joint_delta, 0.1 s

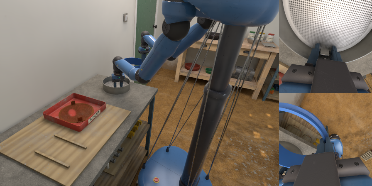R joints 16 34 77 0 -111 15, 602 -363 157, 0 0 -100, -51 -86 0, 5. L joints -21 28 65 0 -93 -18, 565 27 35, 0 0 -100, -64 -77 0, 35. Torso joints 718. Base. Camera -243 945 703, 48 -72 -50, -81 -58 6

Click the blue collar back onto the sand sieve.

R472492512504494491495 L501499553500447499500 B500500500
